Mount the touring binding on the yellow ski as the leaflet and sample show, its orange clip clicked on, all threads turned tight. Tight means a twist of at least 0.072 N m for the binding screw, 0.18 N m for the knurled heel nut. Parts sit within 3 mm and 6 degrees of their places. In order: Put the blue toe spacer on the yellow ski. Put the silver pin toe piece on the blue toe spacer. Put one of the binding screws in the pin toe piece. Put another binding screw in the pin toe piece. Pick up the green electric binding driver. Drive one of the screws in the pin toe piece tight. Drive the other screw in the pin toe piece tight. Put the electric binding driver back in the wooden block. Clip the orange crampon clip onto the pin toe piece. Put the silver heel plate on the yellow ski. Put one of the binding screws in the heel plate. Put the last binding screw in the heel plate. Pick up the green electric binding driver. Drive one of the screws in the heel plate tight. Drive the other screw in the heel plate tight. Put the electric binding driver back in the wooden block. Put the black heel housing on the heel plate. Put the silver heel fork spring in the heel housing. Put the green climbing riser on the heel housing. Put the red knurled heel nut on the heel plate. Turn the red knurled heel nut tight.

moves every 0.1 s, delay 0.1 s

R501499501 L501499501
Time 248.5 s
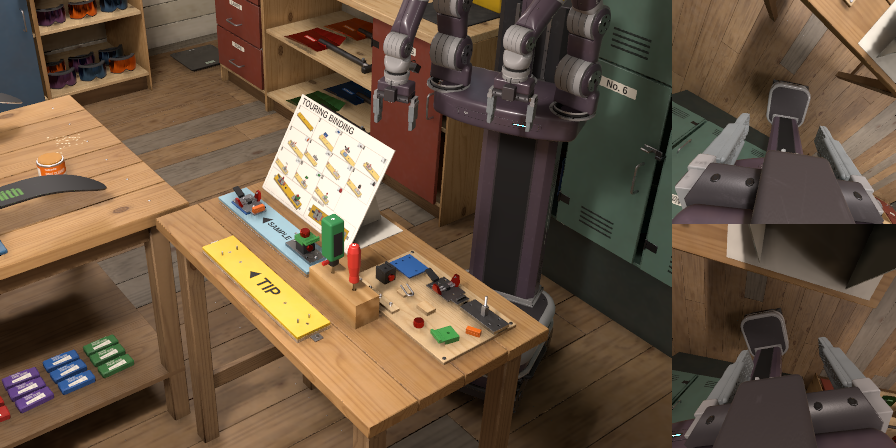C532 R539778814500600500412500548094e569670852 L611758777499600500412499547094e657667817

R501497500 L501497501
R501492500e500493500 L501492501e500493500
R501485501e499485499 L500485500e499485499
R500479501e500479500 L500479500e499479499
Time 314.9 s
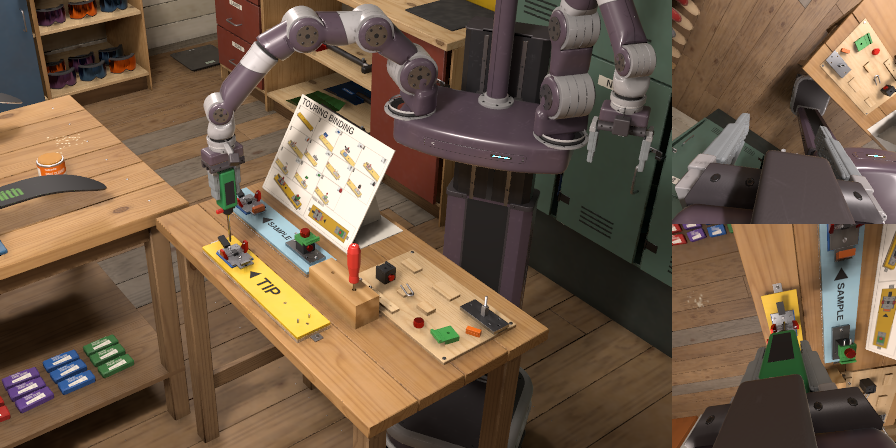C532 R429784731500600500581500559046e480681744 L646726667500600500408500539094e633633724

hold
R501498500
hold
hold
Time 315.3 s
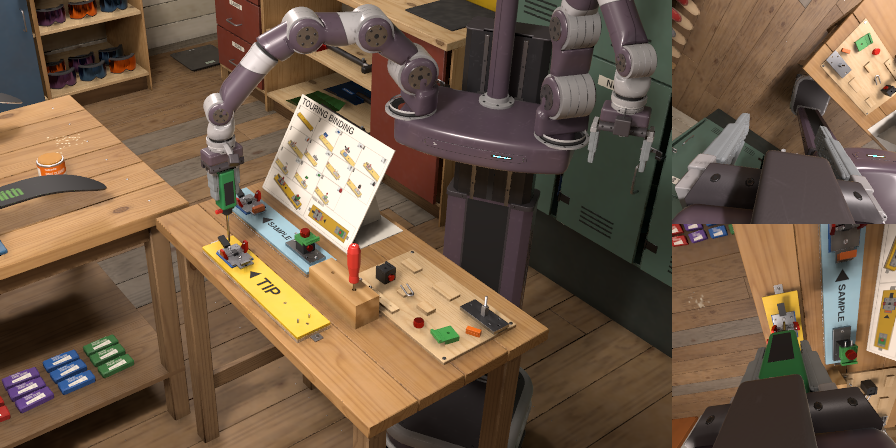C532 R429784731500600500581500559046e480681744 L646726667500600500408500539094e633633724

hold
hold
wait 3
R503497501
hold
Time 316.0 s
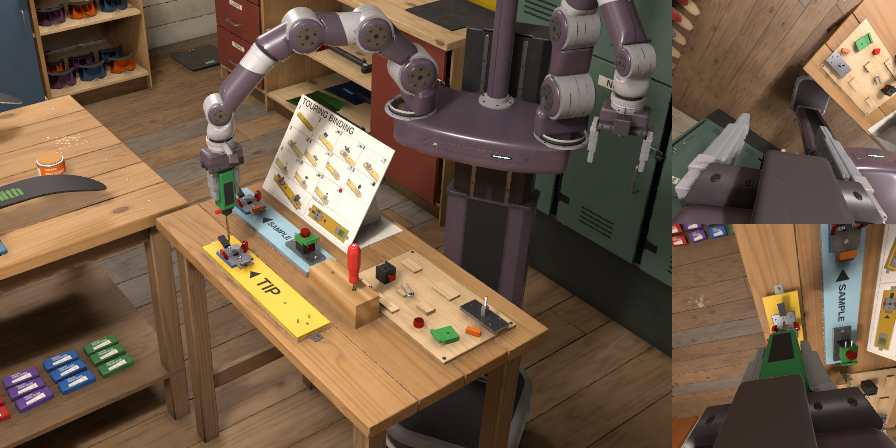C532 R429785731500600500581500559046e480681744 L646726667500600500408500539094e633633724

R502497500
hold
hold
hold
R501502501
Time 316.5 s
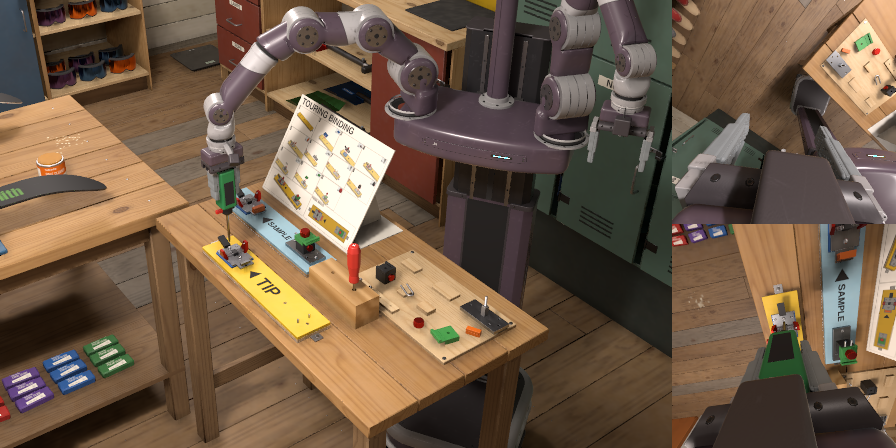C532 R429784731500600500581500559046e480681744 L646726667500600500408500539094e633633724

R500506501
R501507501
R501505500
R502505500
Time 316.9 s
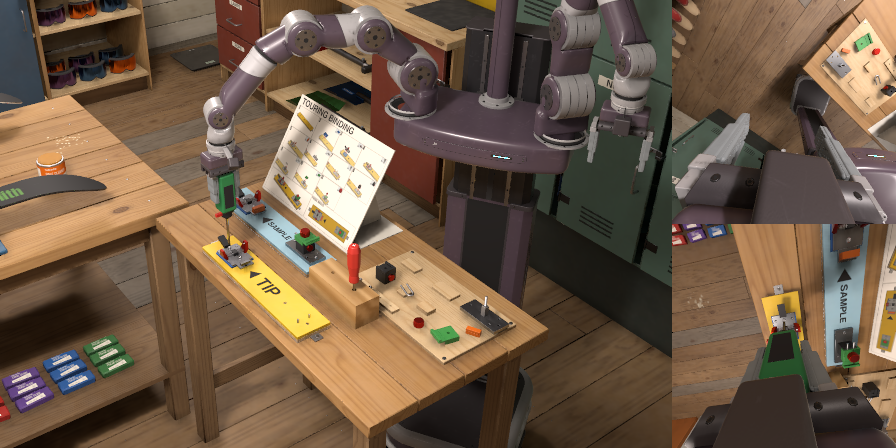C532 R429787731500600500581500559046e479683744 L646726667500600500408500539094e633633724

R502504500
R501504501
R501504501
hold
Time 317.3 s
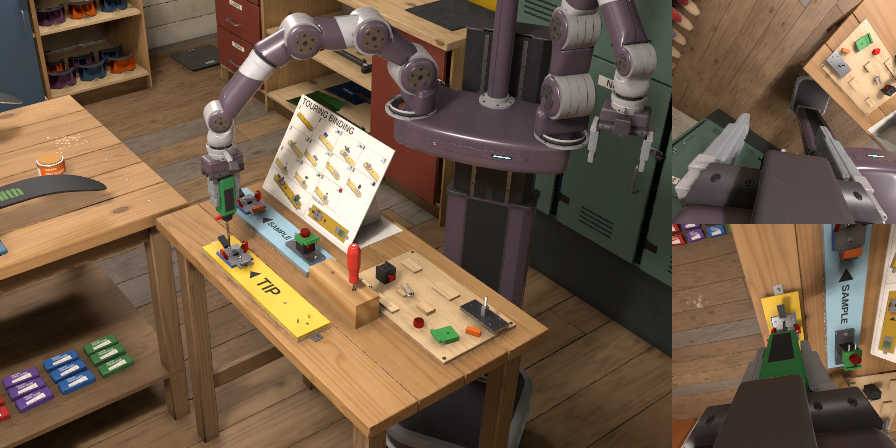C532 R429789731500600500581500559046e479685743 L646726667500600500408500539094e633633724

R502505500
hold
R501504500
hold
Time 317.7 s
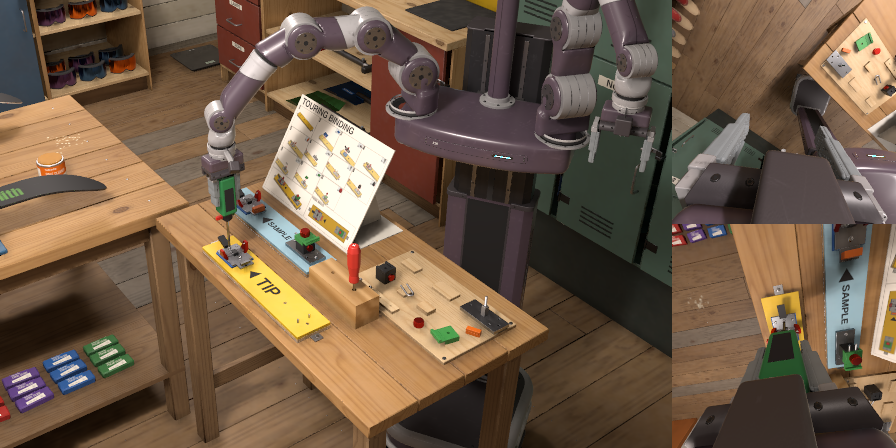C532 R429789731500600500581500559046e479685743 L647726667500600500408500539094e633633724

hold
R501505500
hold
hold
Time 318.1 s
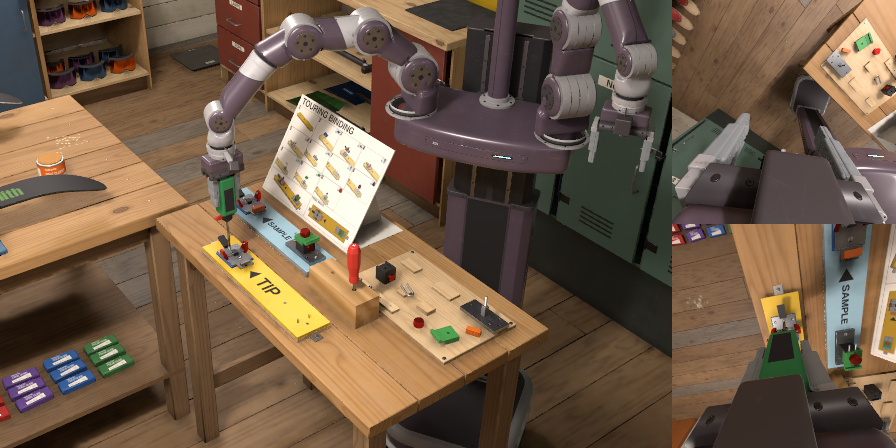C532 R429789731500600500581500559046e478685743 L647726667500600500408500539094e633633724

hold
hold
hold
hold
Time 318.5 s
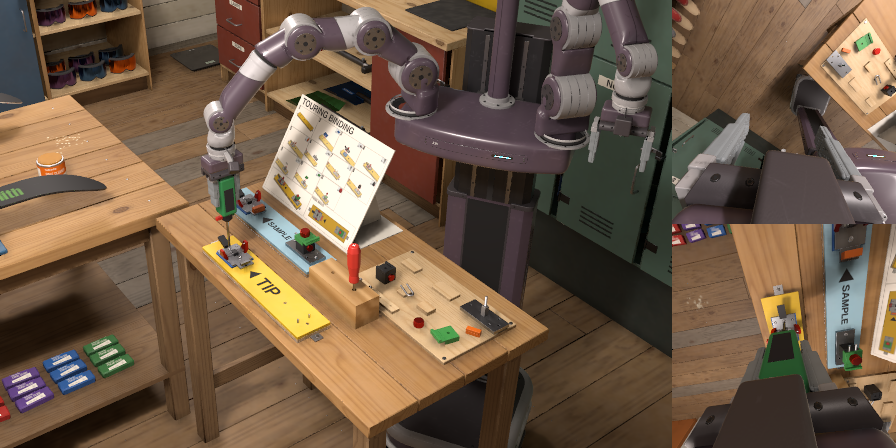C532 R429789731500600501581500559046e478685743 L647726667500600500408500539094e633633724

hold
hold
hold
R501505501
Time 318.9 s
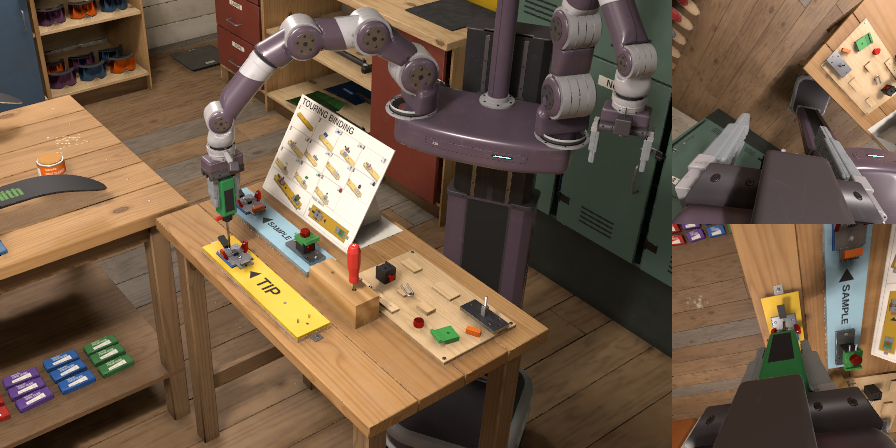C532 R429790731500600500581500559046e478685743 L647726667500600500408500539094e633633724

hold
hold
hold
hold
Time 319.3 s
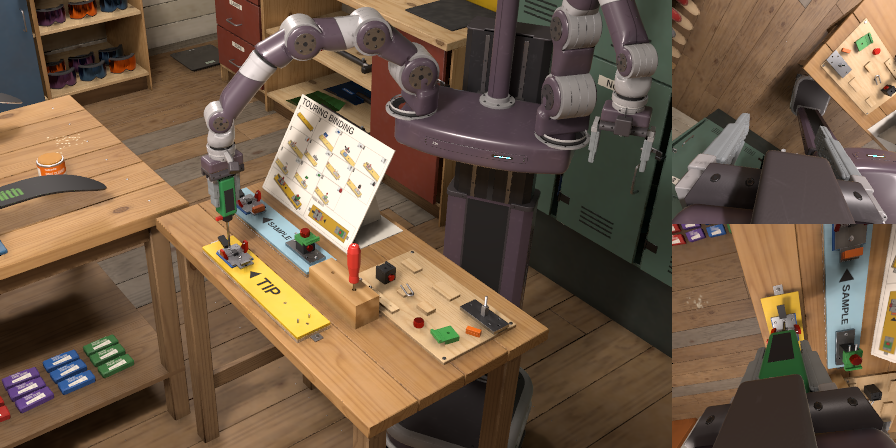C532 R429790731500600500581500559046e478685743 L647726667500600500408500539094e633633724

hold
hold
hold
hold
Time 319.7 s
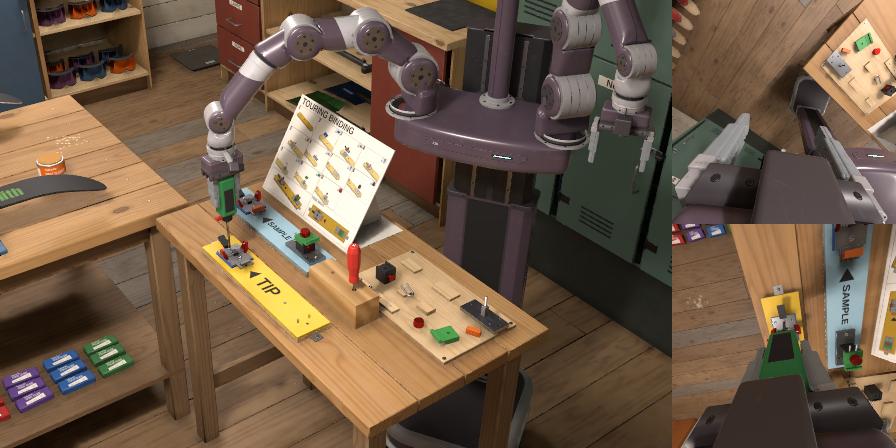C532 R429790731500600500581500559046e478686743 L647726667500600500408500539094e633633724

R502505500
hold
hold
hold
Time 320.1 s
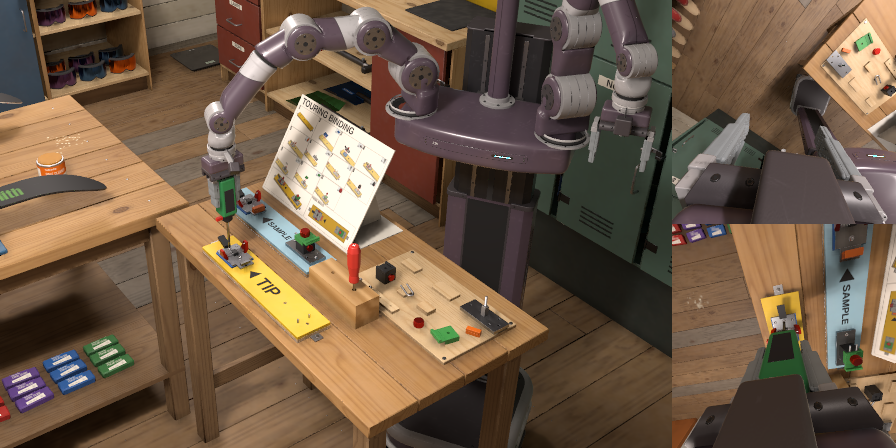C532 R429790731500600500581500559046e478685743 L647726667500600500408500539094e633633724

hold
hold
hold
hold
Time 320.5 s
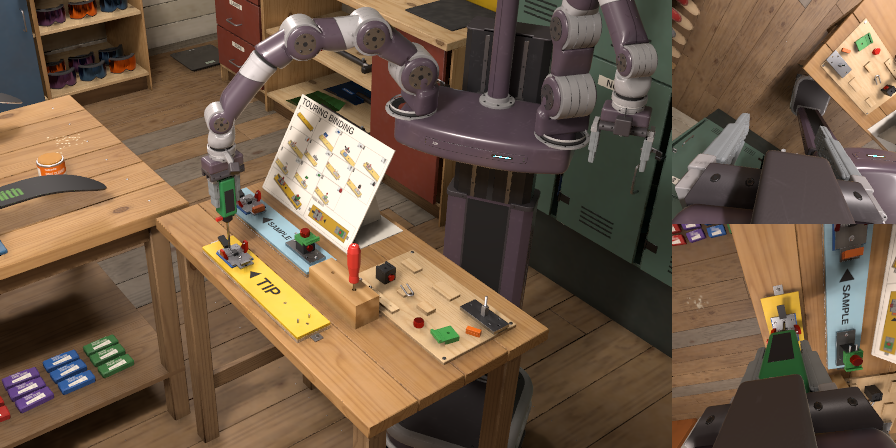C532 R429790731500600500581500559046e478686743 L647726667500600500408500539094e633633724

hold
hold
R501505500
hold
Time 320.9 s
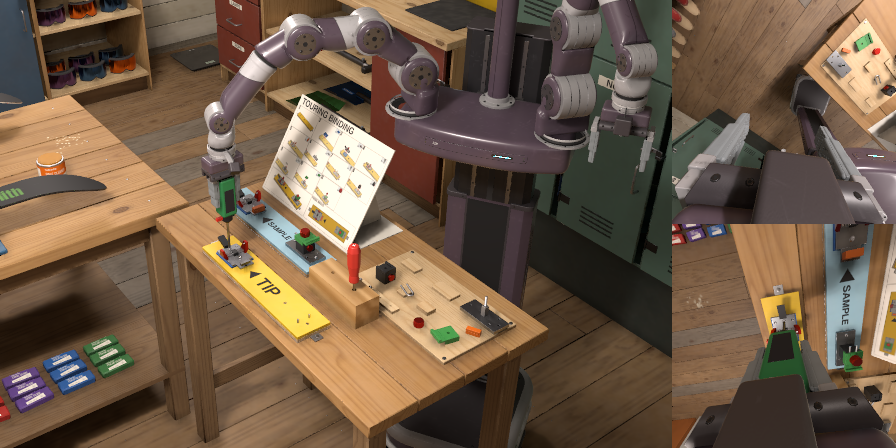C532 R429790731500600500580500559046e478686743 L647726667500600500408500539094e633633724

hold
hold
hold
hold
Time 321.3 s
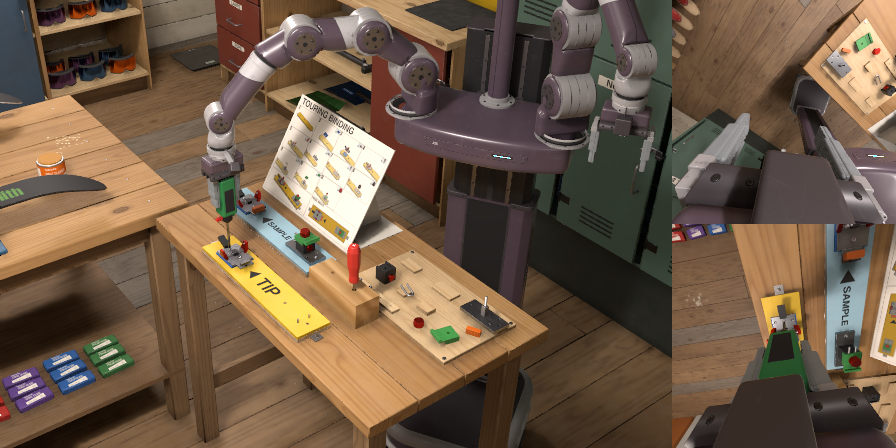C532 R429790731500600500580500561046e478686743 L647726667500600500408500539094e633633724

hold
hold
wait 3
R501493501
R502483500
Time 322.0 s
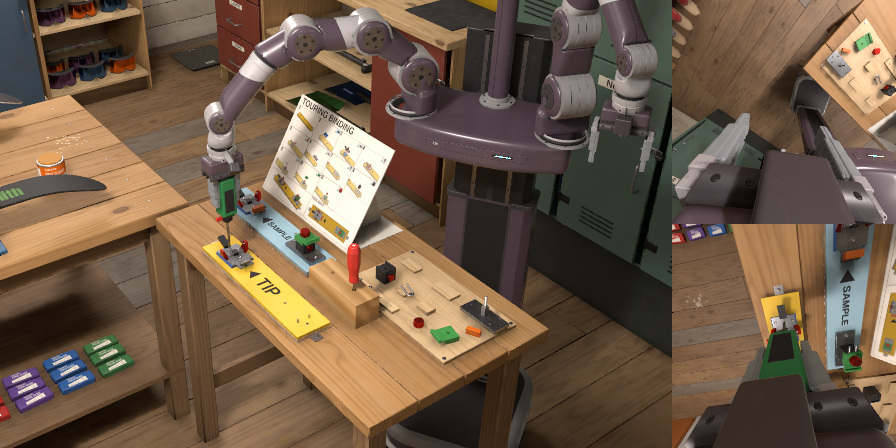C532 R429790731500600501580500560046e478686743 L647726667500600500408500539094e633633724

R505478495
R509476489
R516474481
R524488478
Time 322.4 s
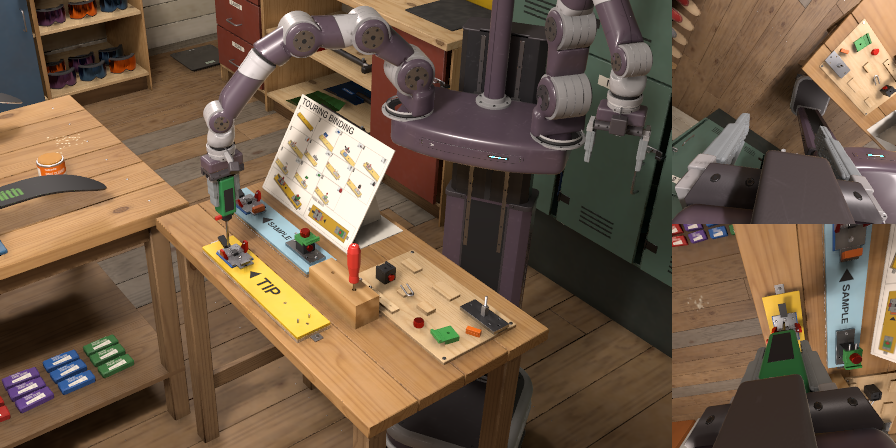C532 R429786729499600501581500559046e481681742 L645726667500600500408501539094e633633724

R517496479
R509501485
R503504493
R502504499
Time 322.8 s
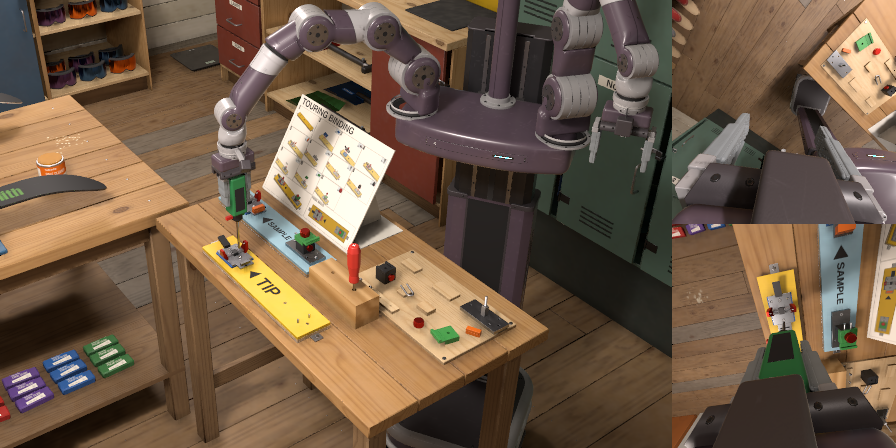C532 R437783720500600500581500559046e484678738 L647726666500600500408500539094e633633724

R502501501
hold
hold
hold
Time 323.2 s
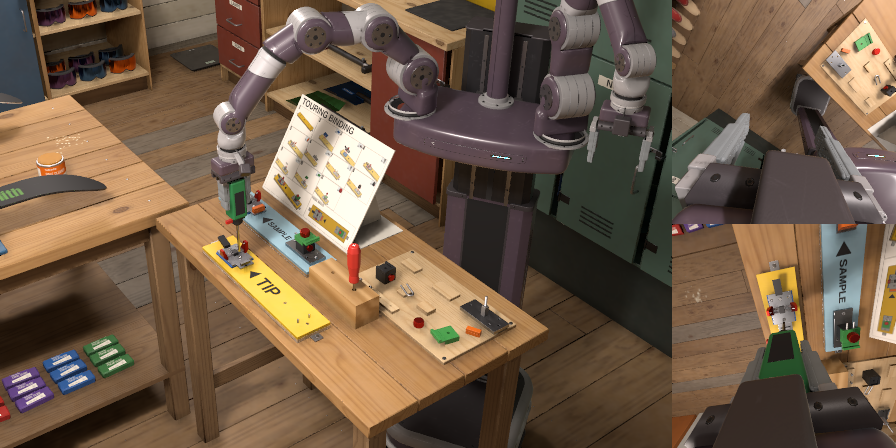C532 R437785720500600500581500559046e484679737 L646726667500600500408500539094e633633724

hold
hold
R501498501
R501498501
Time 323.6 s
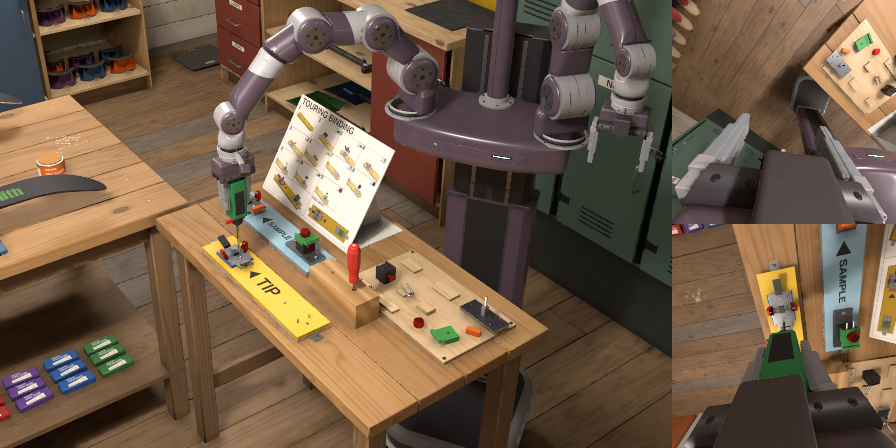C532 R437785720500600500581500559046e484679737 L646726667500600500408500539094e633633724

hold
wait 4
R501500501
R502503501
R502505501
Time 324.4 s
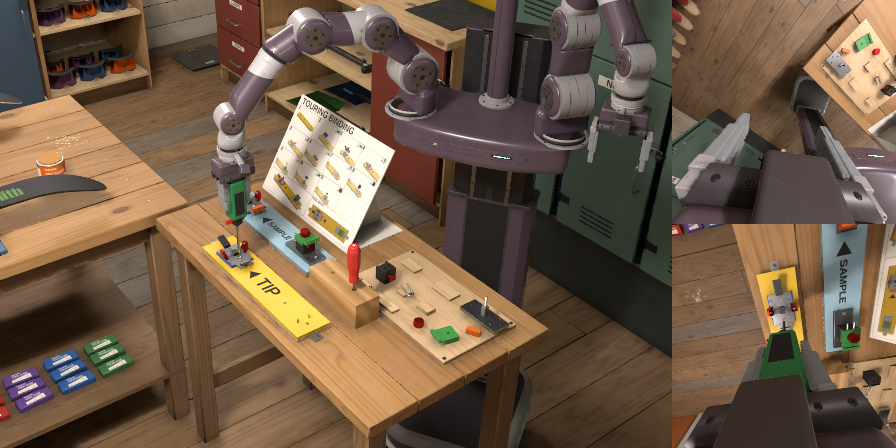C532 R436786720500600500581500559046e484679737 L646726667500600500408500539094e633633724

R502505501
R501504501
R501504501
R501503501
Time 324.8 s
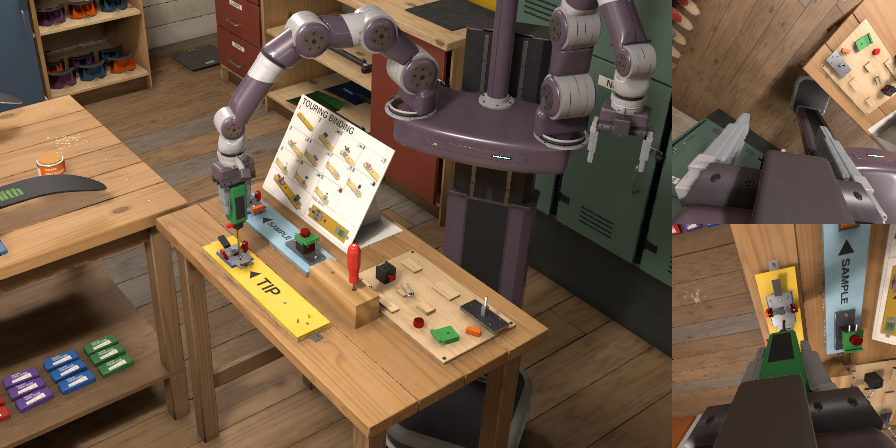C532 R437788720500600500581500559046e483681737 L646726667500600500408500539094e633633724

R501504501
R501505501
hold
R501504500
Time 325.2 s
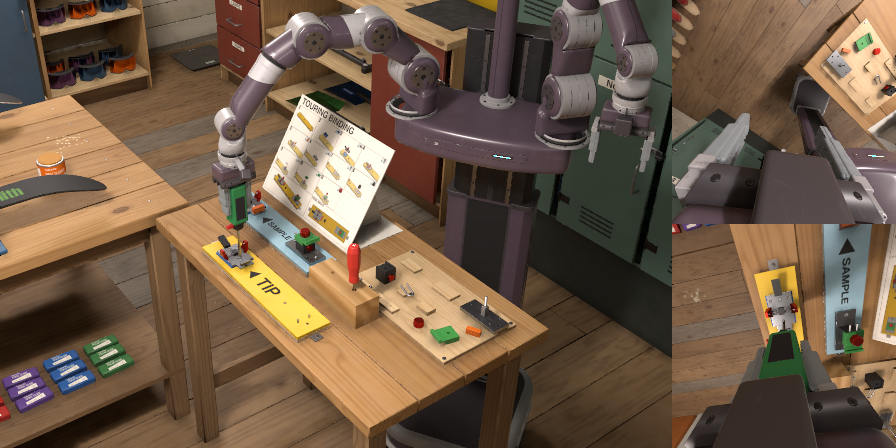C532 R437789720500600500581500559046e482682737 L647726667500600500408500539094e633633724

hold
hold
R501505501
hold
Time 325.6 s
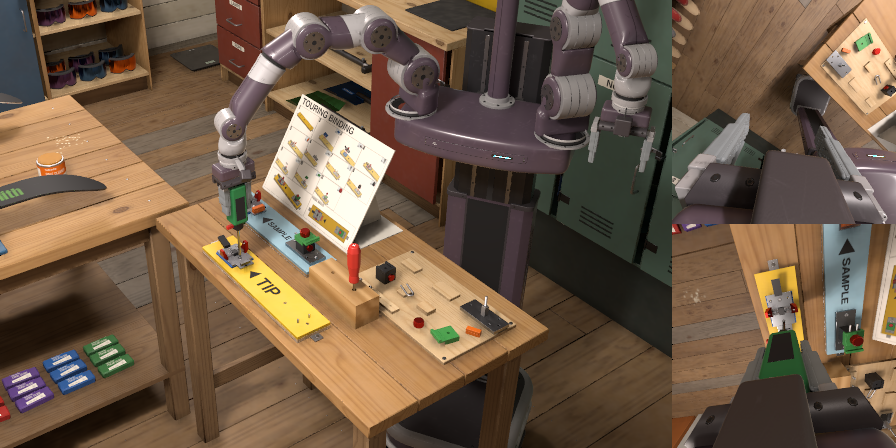C532 R437789720500600500581500559046e482682737 L647726667500600500408500539094e633633724

R501504501
hold
hold
hold
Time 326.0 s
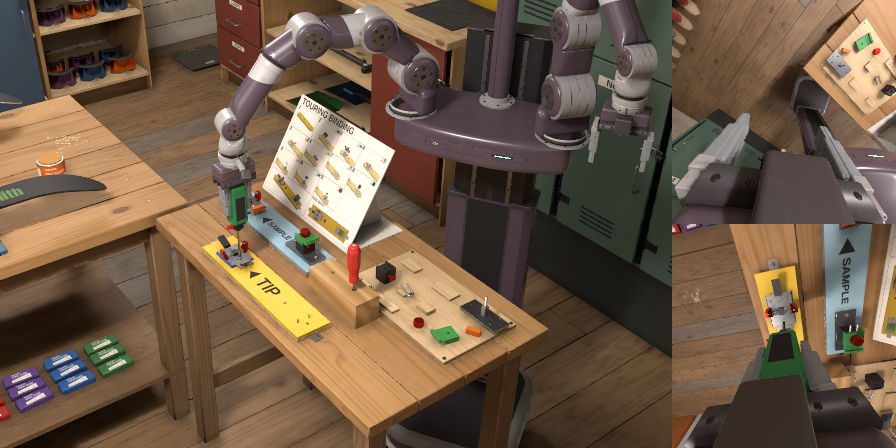C532 R437789720500600500581500559046e482682737 L647726667500600500408500539094e633633724

hold
hold
R501504501
hold
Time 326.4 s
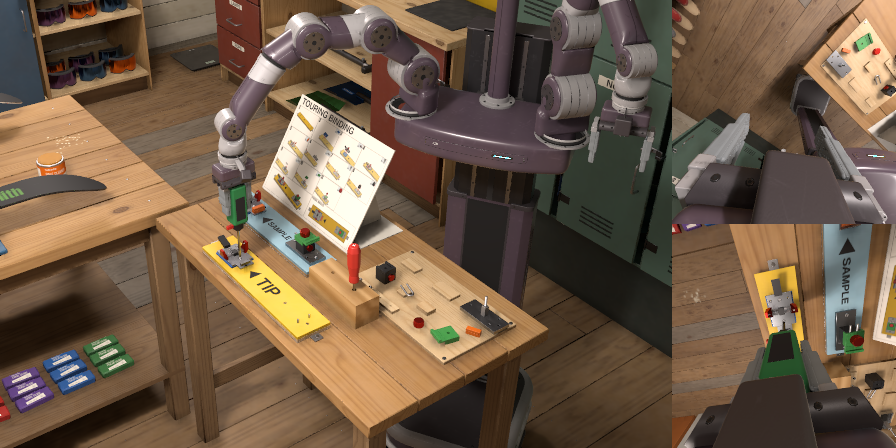C532 R437789720500600500581500559046e482682737 L647726667500600500408500539094e633633724

hold
R500505500
hold
hold
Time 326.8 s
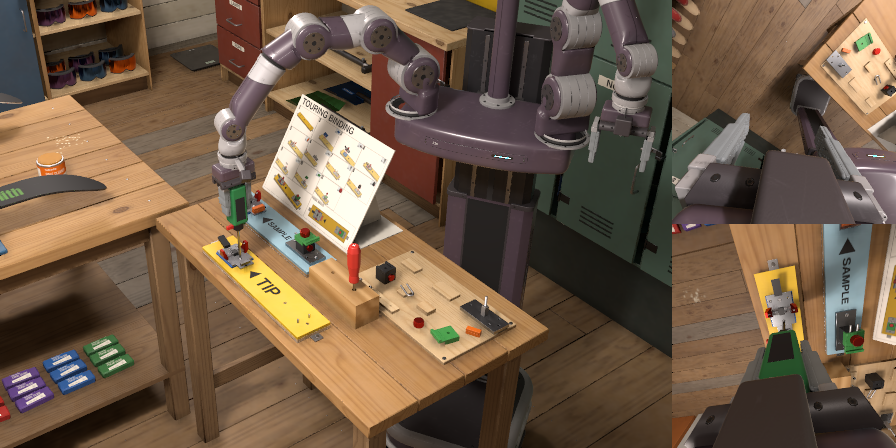C532 R437789720500600500581500559046e482683737 L647726667500600500408500539094e633633724

R501504501
hold
hold
R501505501
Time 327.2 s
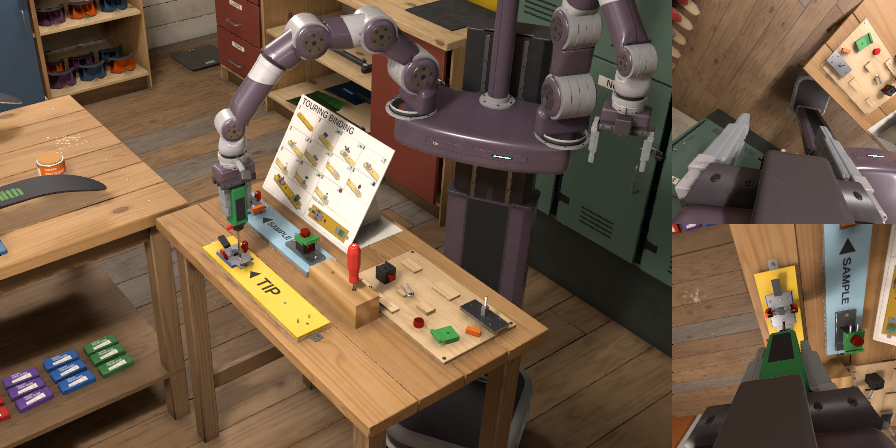C532 R437789720500600500581500559046e482683737 L647726667500600500408500539094e633633724

hold
hold
hold
R500504500
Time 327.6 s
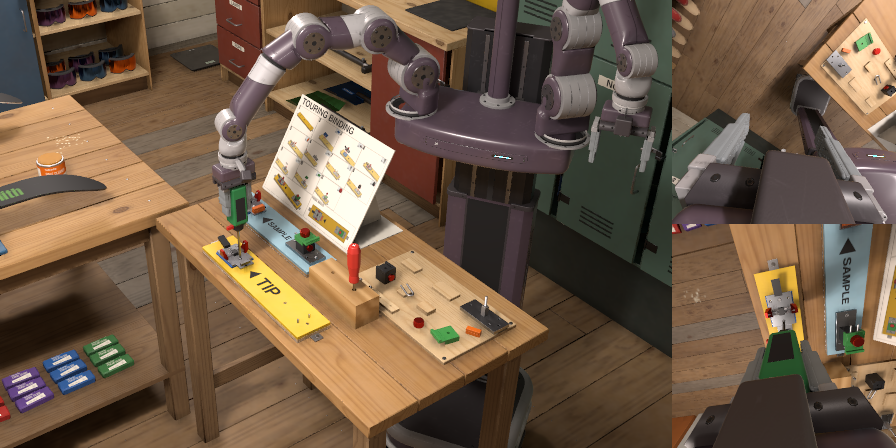C532 R437790720500600500581500559046e482683737 L647726667500600500408500539094e633633724

hold
hold
R501504501
R501505501
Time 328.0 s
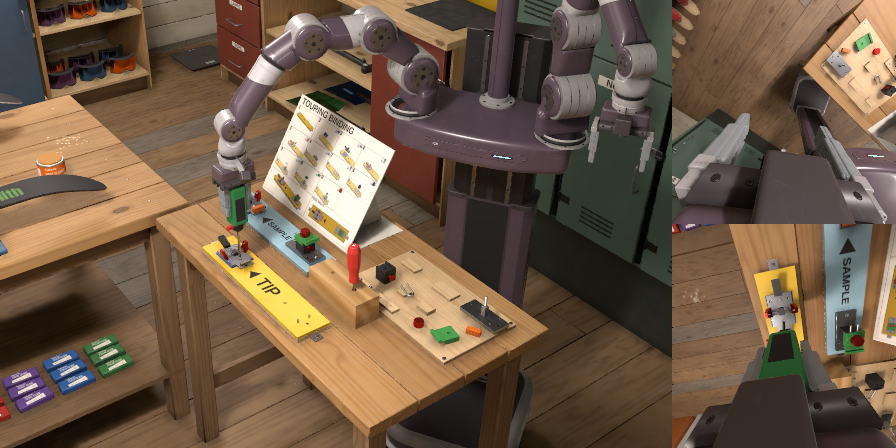C532 R437790720500600500581500559046e482683737 L647726667500600500408500539094e633633724

hold
hold
hold
hold
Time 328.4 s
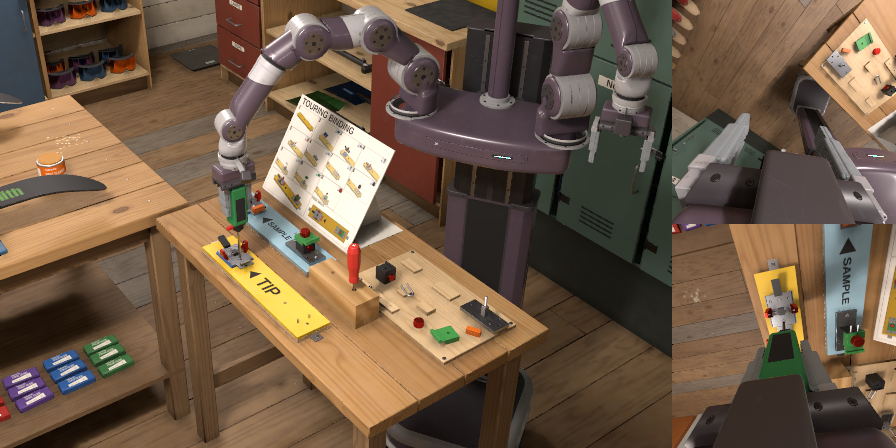C532 R437790720500600500581500559046e482683737 L647726667500600500408500539094e633633724

hold
hold
hold
hold
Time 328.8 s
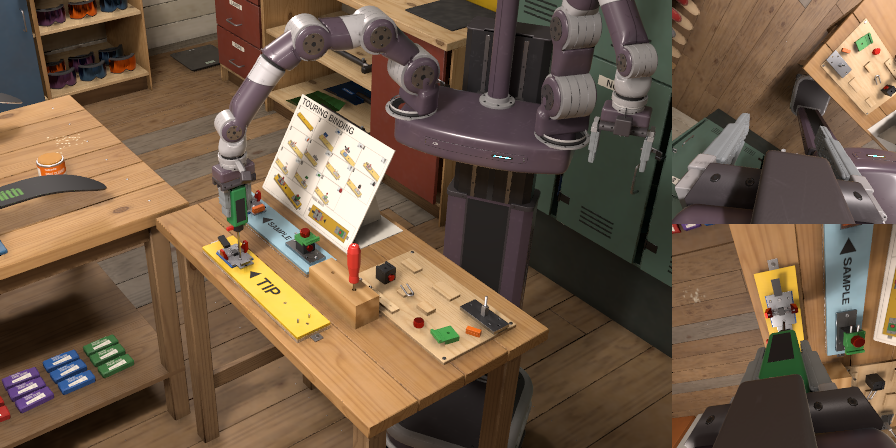C532 R437790720500600500581500559046e482683737 L647726667500600500408500539094e633633724

hold
hold
hold
hold
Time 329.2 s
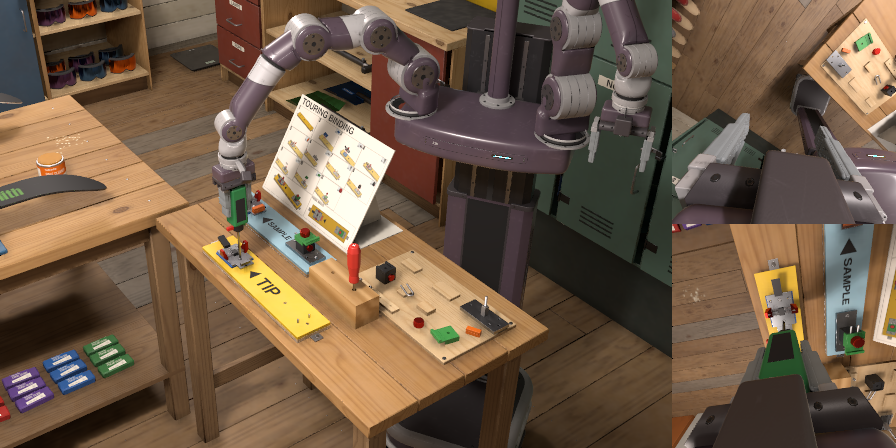C532 R437790720500600500580500560046e482683737 L647726667500600500408500539094e633633724

R500505500
hold
hold
hold
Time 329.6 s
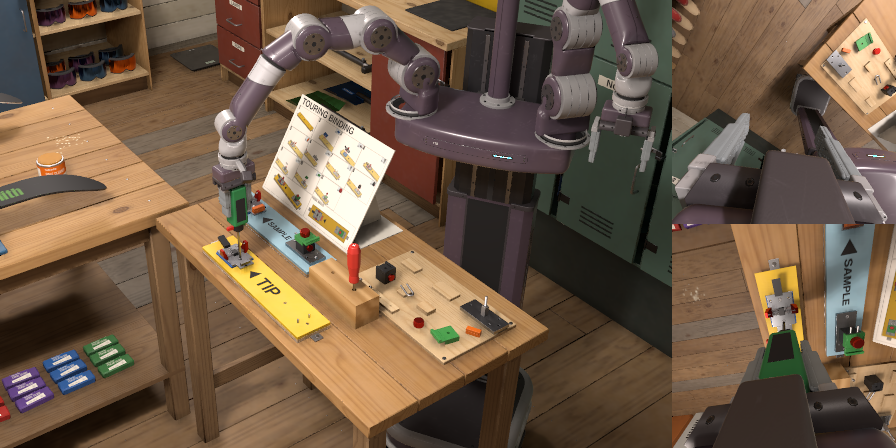C532 R437790720500600500580500560046e482683737 L647726667500600500408500539094e633633724

R501493501
R502483500
R510478496
R521475491
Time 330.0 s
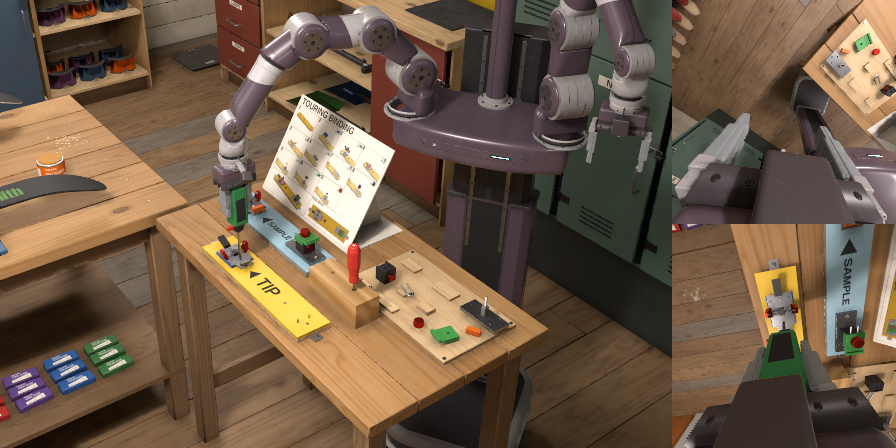C532 R437790720500600500580500560046e483682737 L645726666500600500408500539094e633633724

R537472485
R550482482
R549490479
R544492478
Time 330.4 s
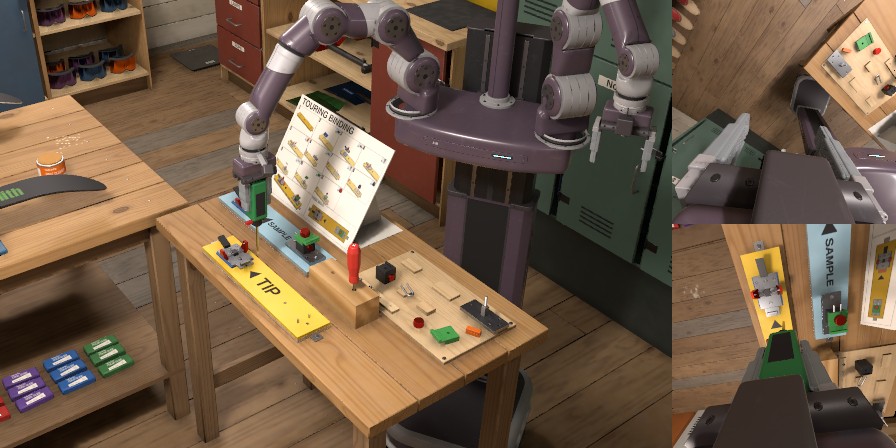C532 R452782713499600500581501559046e491672734 L648726667500600500408500539094e633632723

R543491478
R545489479
R548487479
R549487479
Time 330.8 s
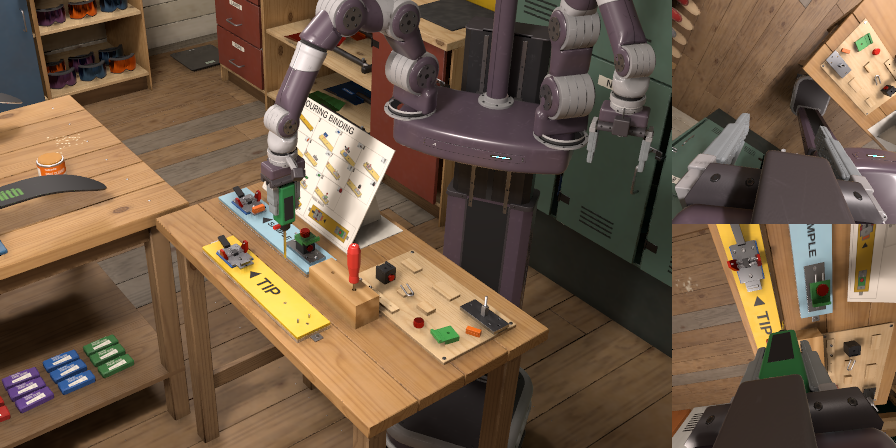C532 R470778704499600500581501559046e502665729 L646726666500600500408500539094e633633724

R549490479
R547493480
R541497483
R533499486
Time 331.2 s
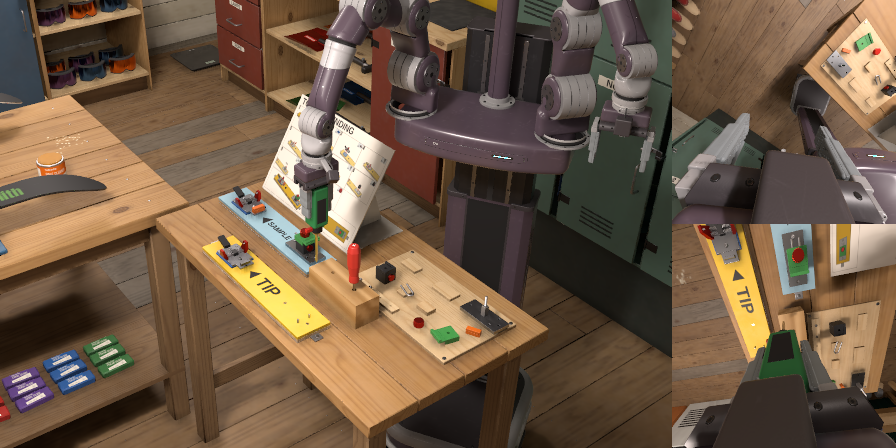C532 R489775694499600500581501559046e514660725 L647726666500600500408500539094e633633724

R522501492
R511501497
hold
hold
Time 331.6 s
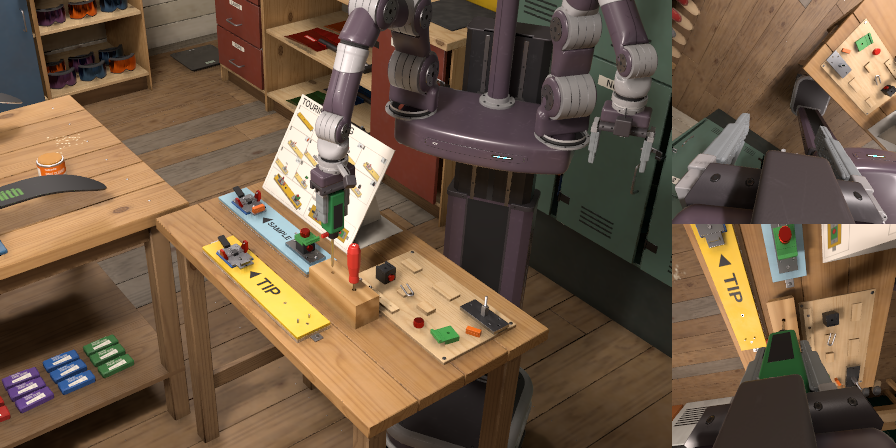C532 R497776691500600500581500559046e519660722 L647726666500600500408500539094e633633724

hold
hold
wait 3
R501504500
R502510499
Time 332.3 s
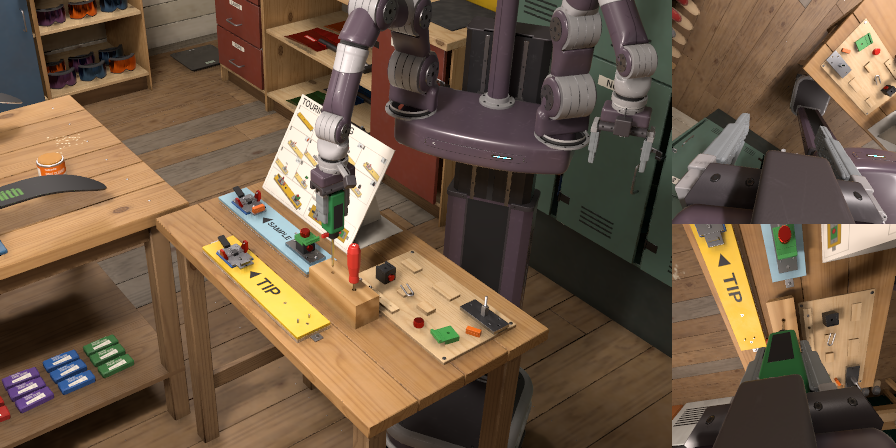C532 R496776691500600500581500559046e518660722 L646726666500600500408500539094e633633724

R502515499
R501518500499500500500
R500522501
R501526501
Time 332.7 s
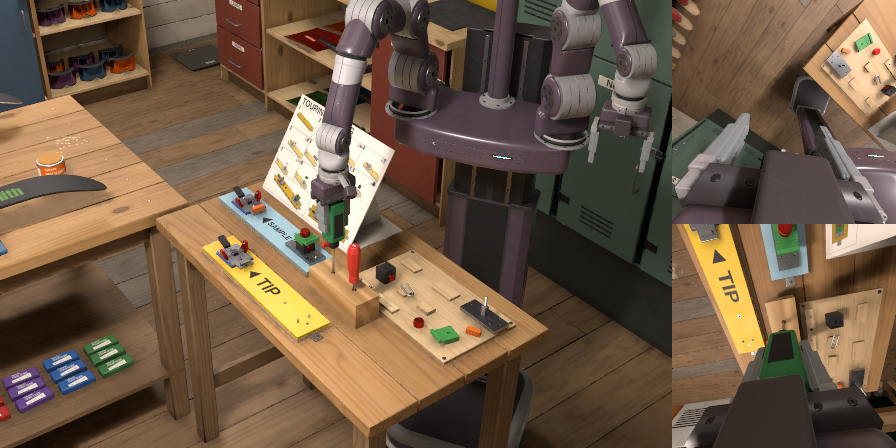C532 R497783691500600500581500559047e517664719 L646726666500600500408500539094e633633724

R501526501
R501522501
R501512501
R501503501
